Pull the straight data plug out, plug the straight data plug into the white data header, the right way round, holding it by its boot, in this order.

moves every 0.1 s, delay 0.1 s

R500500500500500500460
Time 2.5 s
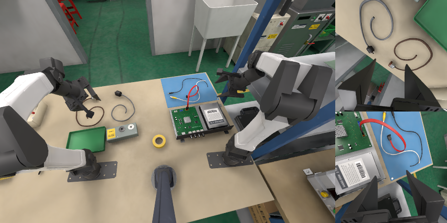C557 R562634371465589529498468595075 L409635347506589546419531450075

R494501495500492497460
R486502488501479493470
R476503481502467489500
R470504476502460488500
R466505473502458487500
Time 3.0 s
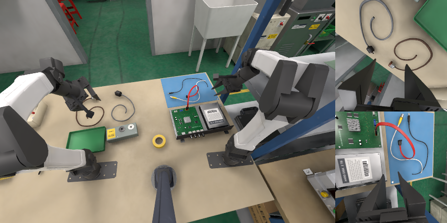C557 R555635366466592521468468589034 L409635347506589546419531450075

R466506473502457486500
R465507473502457485500
R465508475502457485500
R465510476502457485500
R465513478501456486500
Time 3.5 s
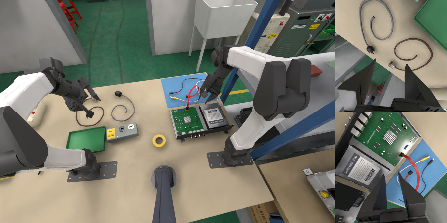C557 R538638353480598504412480544034 L409635347506589546419531450075

R469516484501458486500
R476518492501461487500
R485516498501470490500
R493511501501482494500
R497506503501491497500
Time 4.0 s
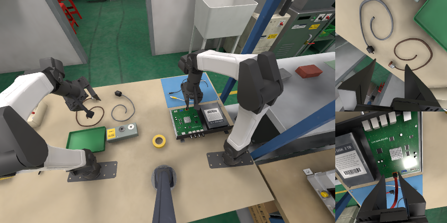C557 R527645349497600500401497489034 L409635347506589546419531450075

hold
hold
hold
R497505504501500500500
R495510507501501500500
R494514511502502500500
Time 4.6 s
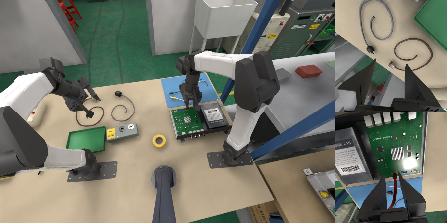C557 R526647349500600500402500481034 L409635347506589546419531450075

R495515512
R496515512502501500500
R498514510501502499500
R499510508
R500506506
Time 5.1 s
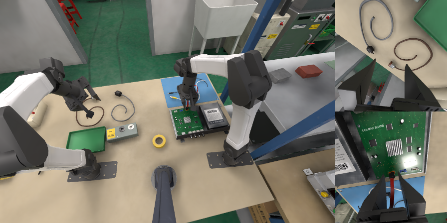C557 R524653354499600502401500484034 L409635347506589546419531450075

R500503505501500500500
hold
hold
R501501502500501500466
hold
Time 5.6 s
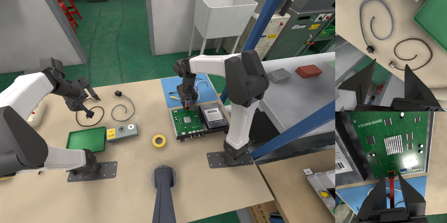C557 R524655355500600503401500484034 L409635347506589546419531450075

R501501502
hold
hold
hold
hold
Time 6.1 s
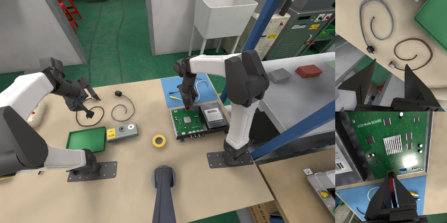C557 R524655355499600502401499485013 L409635347506589546419531450075

hold
hold
hold
hold
hold
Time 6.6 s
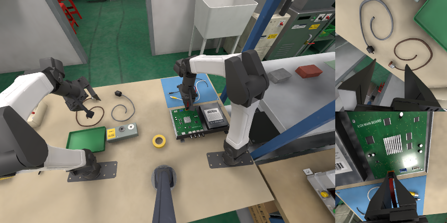C557 R524655355499600502401499485013 L409635347506589546419531450075

hold
hold
R502494501
R501487501
R501482502
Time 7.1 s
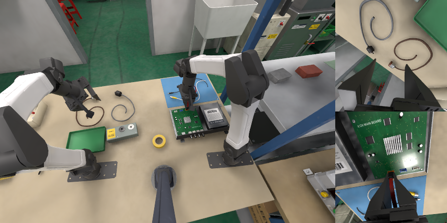C557 R524654355499600502401499485013 L409635347506589546419531450075

R502477503
R502477503501500500500
R499483501
R489493495
R477498493
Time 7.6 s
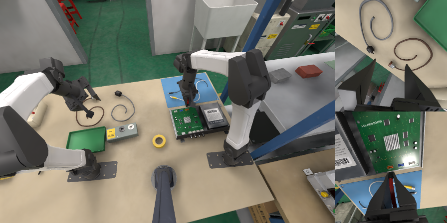C557 R523648356498600503401499484013 L409635347506589546419531450075

R465502492
R464507492
R473510493
R484510495
R492509498
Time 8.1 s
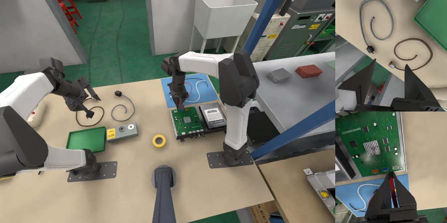C557 R510650352499600503401499485013 L409635347506589546419531450075

R496507500
R499505501500500499500
hold
hold
hold
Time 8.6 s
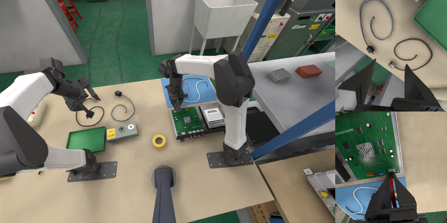C557 R508652352499600502401500485013 L409635347506589546419531450075

hold
hold
hold
hold
hold
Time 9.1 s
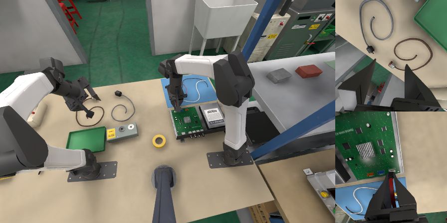C557 R508652352499600502401500485013 L409635347506589546419531450075

hold
hold
R498500500501500501500
R496500499501500502500
R497503499
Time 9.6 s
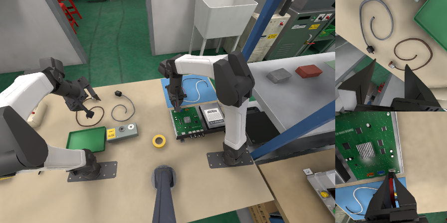C557 R508652352499600502401499484013 L409635347506589546419531450075

R498504499
R499503500
hold
hold
hold
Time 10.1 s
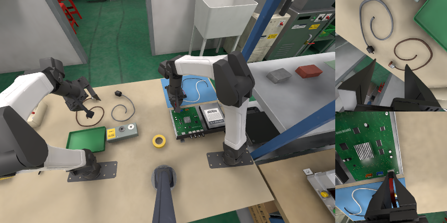C557 R507653352498600502401498484013 L409635347506589546419531450075

hold
hold
R498511500500500500500
R498521501499500500500
R499533501498500498500
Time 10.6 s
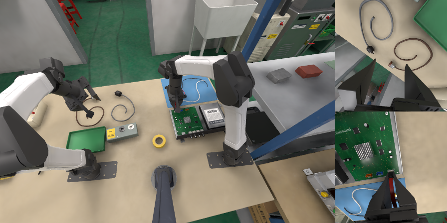C557 R507653352498600503401498484013 L409635347506589546419531450075

R499542500498500497500
R499532500498500498500
R500516500499500499500
R500503500500500501500
R500492499501500502500
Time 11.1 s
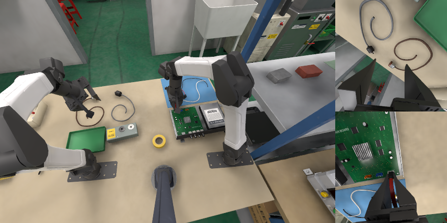C557 R507655352498600502401498485013 L409635347506589546419531450075

R499490499
hold
hold
R500496500501500501527
R501498498500500500500
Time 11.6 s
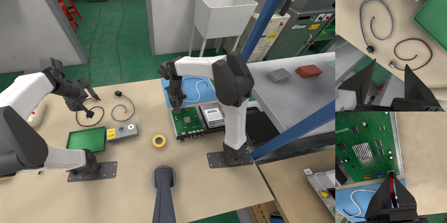C557 R508654352498600502401498485013 L409635347506589546419531450075

R503492493
R503482487
R503474480
R504471476
R505473477
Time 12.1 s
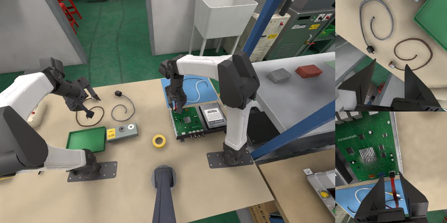C557 R508649348498600503401498485040 L409635347506589546419531450075

R505477481
R504484486
R502490491
R501494496
hold
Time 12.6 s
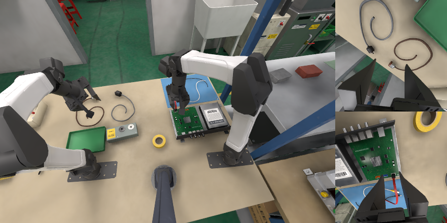C557 R510640340498600502401498484040 L409635347506589546419531450075

hold
hold
hold
hold
hold
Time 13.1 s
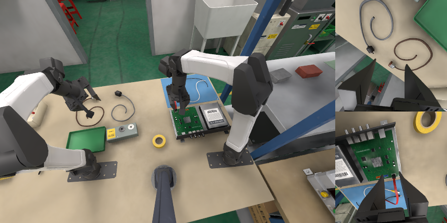C557 R510639340498600501401498484040 L409635347506589546419531450075

hold
hold
hold
hold
hold
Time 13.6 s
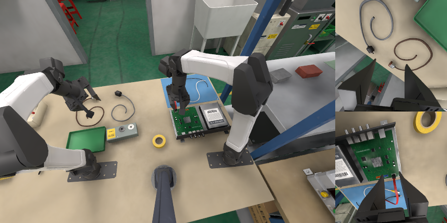C557 R510639340498600501401498484040 L409635347506589546419531450075

done
